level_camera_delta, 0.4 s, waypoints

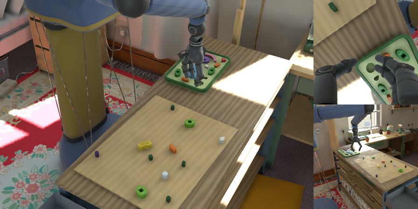R 182 1110 1570, 1 100 1, -37 -1 93, 49, tips 0 -37 176, 15 35 178, -15 35 178. Base. Camera 1185, 1 63 78, 100 -1 0

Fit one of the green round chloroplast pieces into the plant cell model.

R447501353500540501501t500500500i500500500m500500500 B500500500
